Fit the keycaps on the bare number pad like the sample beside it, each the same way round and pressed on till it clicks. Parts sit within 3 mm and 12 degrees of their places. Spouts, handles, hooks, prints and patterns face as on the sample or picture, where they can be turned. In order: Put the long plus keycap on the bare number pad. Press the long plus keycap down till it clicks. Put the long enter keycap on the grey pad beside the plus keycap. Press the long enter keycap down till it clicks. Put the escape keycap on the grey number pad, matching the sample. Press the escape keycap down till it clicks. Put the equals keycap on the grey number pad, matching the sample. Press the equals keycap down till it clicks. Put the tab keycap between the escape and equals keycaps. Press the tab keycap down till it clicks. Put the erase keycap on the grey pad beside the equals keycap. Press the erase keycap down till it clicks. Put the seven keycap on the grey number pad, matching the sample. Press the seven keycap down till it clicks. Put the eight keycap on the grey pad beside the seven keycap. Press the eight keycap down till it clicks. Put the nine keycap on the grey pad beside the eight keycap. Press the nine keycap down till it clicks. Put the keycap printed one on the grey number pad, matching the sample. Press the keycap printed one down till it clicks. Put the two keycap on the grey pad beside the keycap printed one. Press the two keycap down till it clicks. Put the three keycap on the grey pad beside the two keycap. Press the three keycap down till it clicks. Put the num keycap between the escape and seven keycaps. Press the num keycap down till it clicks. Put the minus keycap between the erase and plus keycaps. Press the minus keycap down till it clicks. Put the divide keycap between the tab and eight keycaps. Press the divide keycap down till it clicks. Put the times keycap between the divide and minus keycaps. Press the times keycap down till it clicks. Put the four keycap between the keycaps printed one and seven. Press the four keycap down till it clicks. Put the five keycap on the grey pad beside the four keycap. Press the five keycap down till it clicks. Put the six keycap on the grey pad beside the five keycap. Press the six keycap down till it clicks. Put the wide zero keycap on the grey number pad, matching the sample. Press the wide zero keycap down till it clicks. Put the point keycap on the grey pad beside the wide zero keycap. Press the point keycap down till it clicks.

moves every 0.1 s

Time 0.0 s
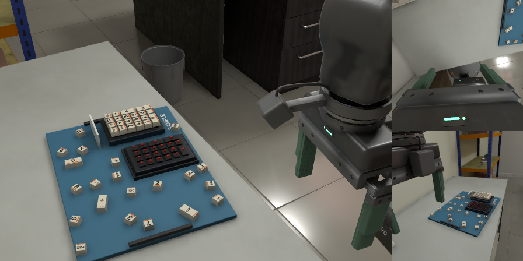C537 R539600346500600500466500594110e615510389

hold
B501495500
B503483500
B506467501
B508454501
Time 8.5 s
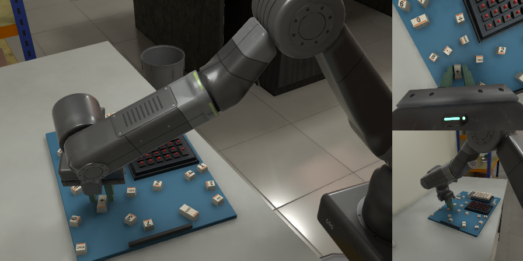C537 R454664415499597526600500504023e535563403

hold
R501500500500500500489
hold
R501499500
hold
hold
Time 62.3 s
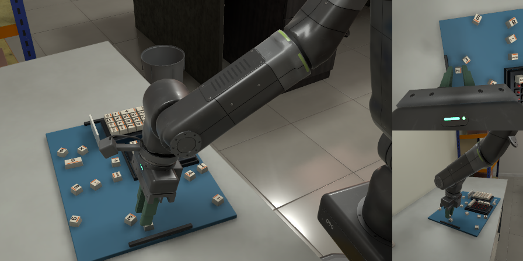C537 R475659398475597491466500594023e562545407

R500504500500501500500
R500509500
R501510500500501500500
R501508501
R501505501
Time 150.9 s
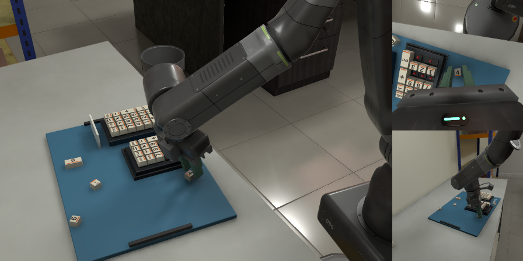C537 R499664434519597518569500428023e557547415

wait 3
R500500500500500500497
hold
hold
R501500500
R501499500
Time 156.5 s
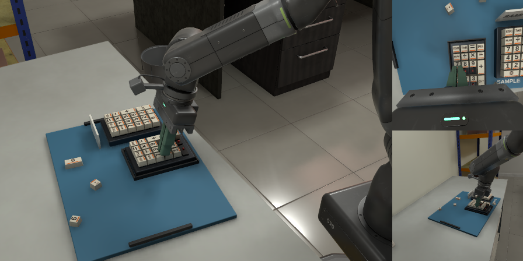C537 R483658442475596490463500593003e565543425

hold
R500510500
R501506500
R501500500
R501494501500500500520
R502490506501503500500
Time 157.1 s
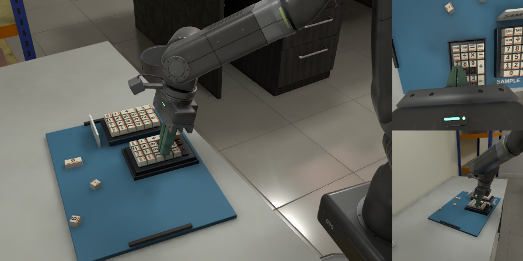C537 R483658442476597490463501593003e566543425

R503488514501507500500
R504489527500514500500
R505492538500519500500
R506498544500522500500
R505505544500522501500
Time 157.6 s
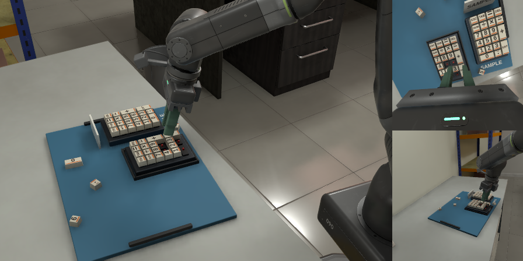C537 R485653458475597497489500599023e568542429

R505510541500520501500
R505512536501518500500
R504511526501514500500
R503509516500508500500
R502505506500504500500
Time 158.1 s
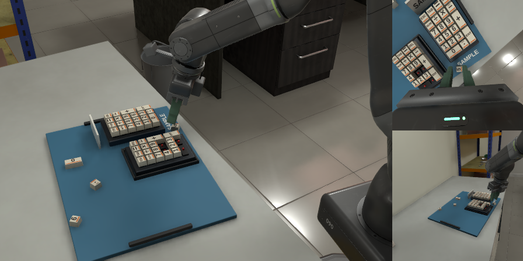C537 R487659475474597504517500598023e564544435

R501501501
R501499499
hold
R501500499
R501504499500501500500
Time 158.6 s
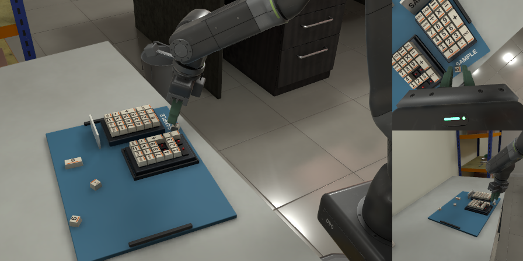C537 R487660475474597505519500598023e563544435

R501508499
R501509499500501500500
R501507499
R501505500
R501503500
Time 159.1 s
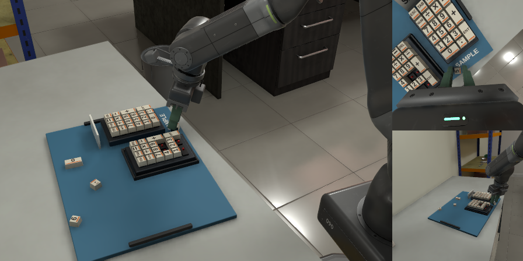C537 R487664475475597505520500598023e561546436

hold
hold
R501499499500500500490
hold
hold
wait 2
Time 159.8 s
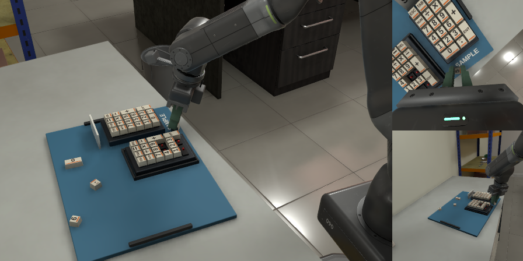C537 R487664475475597505520500598016e561546436

hold
R500499499501500500497
hold
hold
hold
R501491500
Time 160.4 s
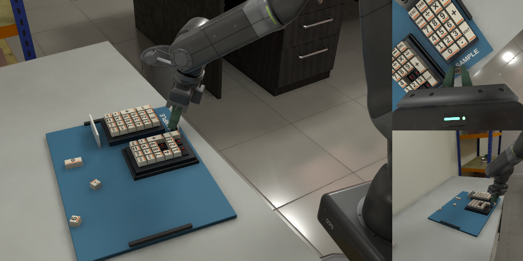C537 R487664475475597506520499598015e561546435

R501482498500501500500
R500477492500508500500
R498477484500517500500
R496482474500528500500
R495487466500537500500
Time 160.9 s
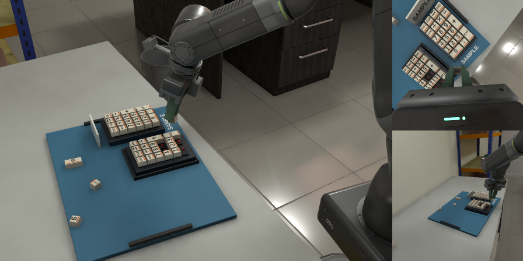C537 R486654471476597510537500593015e566542430

R495492461500542501500
R495497460500545501500
R496502464500540500500
R497505474500529500500
R499504485500517501500
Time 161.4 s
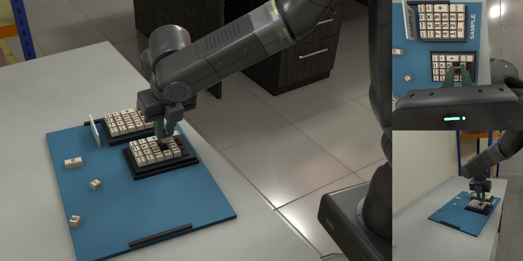C537 R483653450490596524591499541015e563544420

hold
hold
R502500500499500500500
hold
R501499500
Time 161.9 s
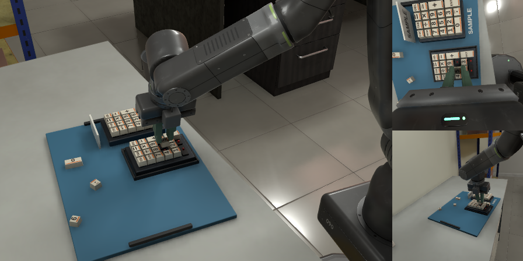C537 R483654449491597524593500536015e562544420

R500501500
R501505499
R501508499
R501507499
R501506500
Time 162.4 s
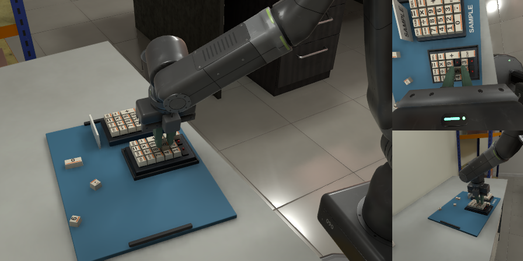C537 R483657449491597524593500536015e560545420

R501504500
R501502500500500500505
hold
hold
hold
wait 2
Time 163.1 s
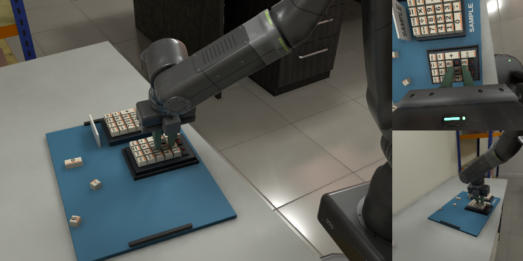C537 R483658449491597524593500536020e560545420

R500497502
R499494503500500500486
R500495503
R501498501
hold
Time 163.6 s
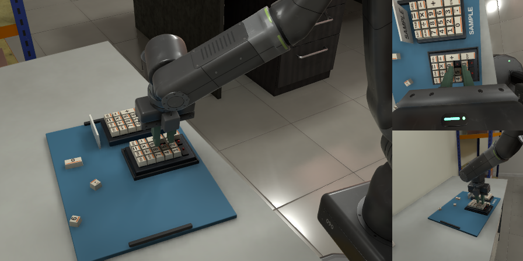C537 R482656450491597524593500536017e560545420

hold
hold
hold
R501502500
R501504500
R501507500
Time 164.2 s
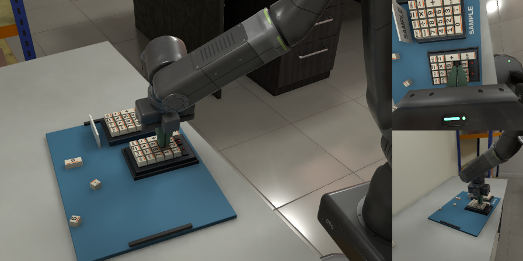C537 R483657450491597524593500536003e559545420

R500508500
R500511500
R500514500
hold
hold
R501510500
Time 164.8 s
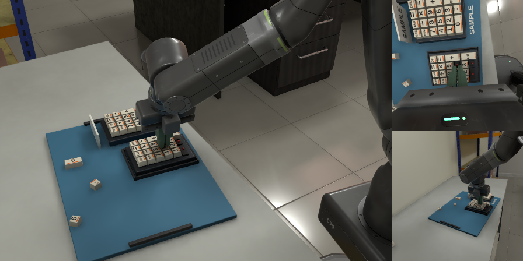C537 R482658450490596525593500536003e559545420

R501506500
R501500500
R500495498500501500520
R496494494500502500500
R490496487500505500500
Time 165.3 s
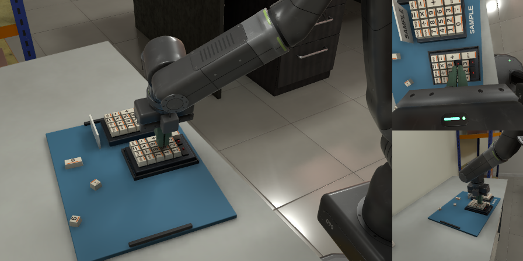C537 R482657449491597524594500535003e559545420

R480499476500509500500
R472500466500512501500
R468500461500513501500
R467499460500514500500
R467499460500514500500
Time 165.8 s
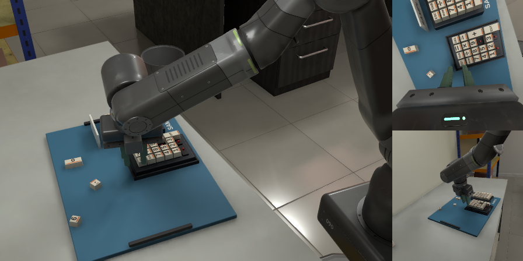C537 R467656432497597526599500514023e547552412

R468500461500513500500
R468501461500513500500
R468503461500514501500
R470504463500513501500
R474504468499511501500
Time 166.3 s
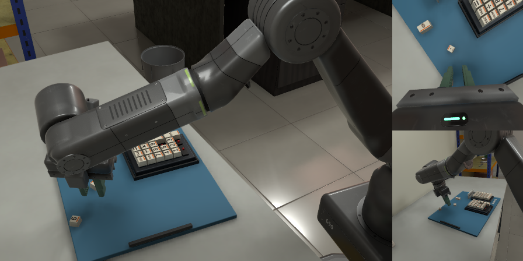C537 R451658413503596527600500491023e533566401

R481504477499508500500
R489504486500505500500
R495502493
hold
hold
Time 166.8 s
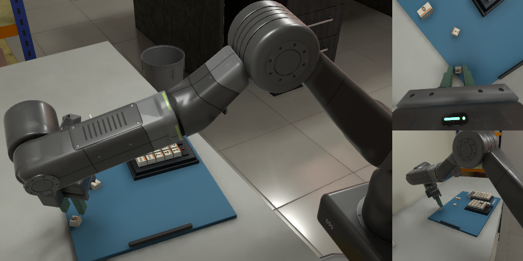C537 R443659404505596526598500480023e527573397

hold
hold
hold
R501499501
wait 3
R501504500500501500500
R502508500
R501510500
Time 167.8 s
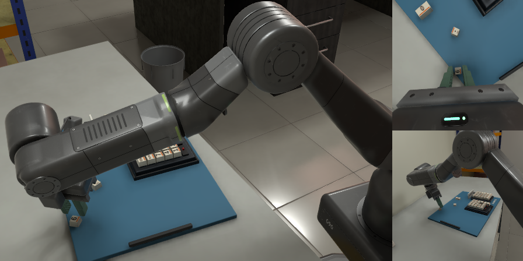C537 R443661404506596526598500480023e527573397

R501507500
R501505500
hold
R501500500
R501499500500500501490
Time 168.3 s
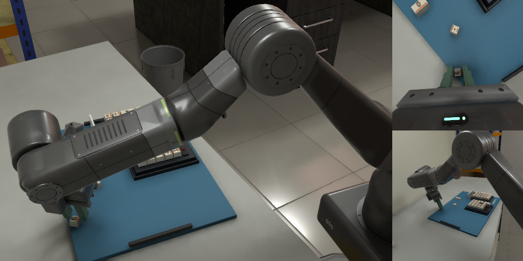C537 R443664404506596526598500480023e526574397

hold
hold
hold
hold
hold
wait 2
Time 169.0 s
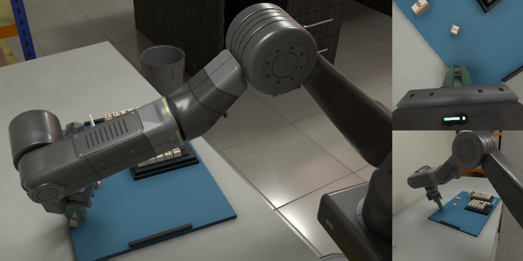C537 R443664404505596526598501480016e526574397

R501492500
R501485501
R505481507500498500500
R511481515500495499500
R521482527500491500500
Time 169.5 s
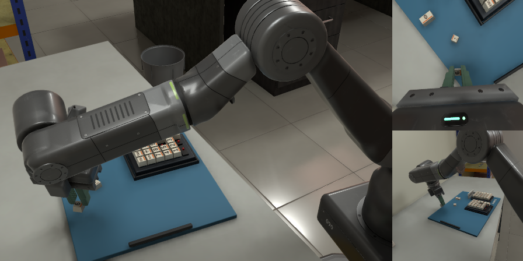C537 R446656408504596526599500485016e530570399

R529487538500488500500
R532492543500486500500
R532497544500486500500
R532499543500486500500
R533499543500486500500
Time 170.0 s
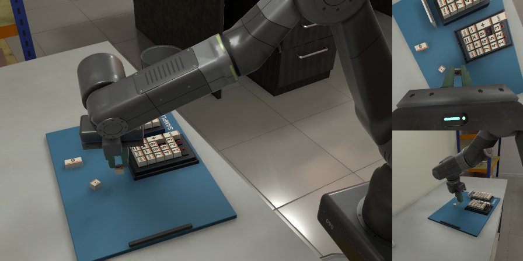C537 R463654431497597526599500510016e544554411

R532499543500485500500
R532499542500486500500
R530499539500487500500
R527499535501488499500
R520499526501491499500
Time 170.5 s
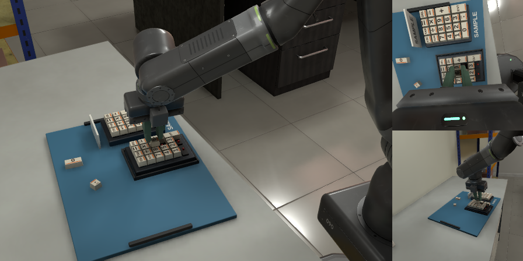C537 R479654452491597524594500534016e557546420

R513499516500495500500
R506499507500498500500
hold
hold
R501499499
hold
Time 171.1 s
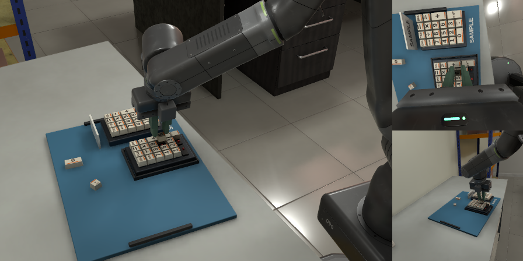C537 R480654455491597524593500537016e560545422

hold
hold
R501499499
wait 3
R501503499
R501507499
R501508500
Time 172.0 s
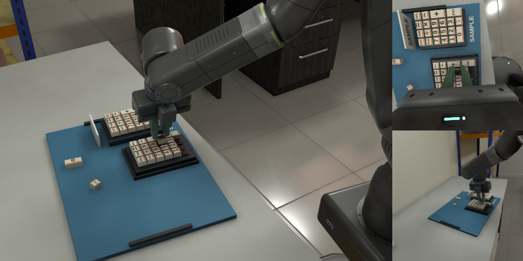C537 R481655454491597524593500537016e559545422

R501507500
R502505500
R501503500500500500505
R501501500
hold
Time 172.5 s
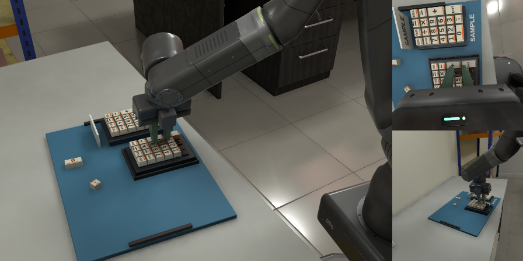C537 R481658454491597524593500537021e557546422

hold
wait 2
R501496499
R501494499500500500486
hold
hold
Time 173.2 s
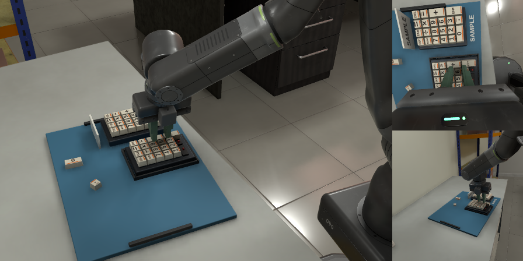C537 R481656454491597524593500537021e558546422

hold
hold
R501499500
hold
R501502500
R501505500
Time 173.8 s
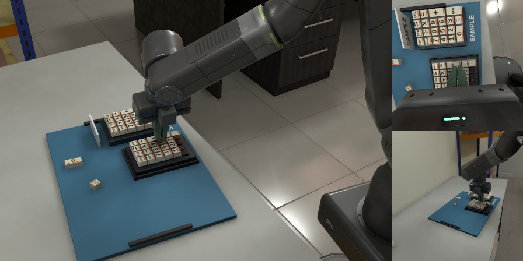C537 R481657454491597524593500537003e558546422

R501507500
R501507500
R501511500
R501513501
R501513501
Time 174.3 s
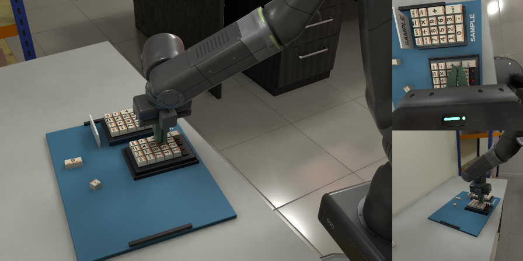C537 R481658454490597524593500537003e557546422

hold
hold
R501509500
R501505500
R501500500
R500495499500500500540
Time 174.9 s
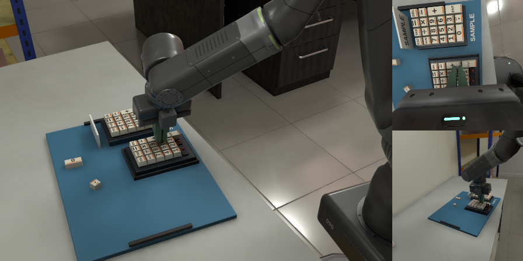C537 R481658454491597524593500537003e557546422

R494494498
R485495497
R470499494500501500500
R457499492500502500500
R451500490
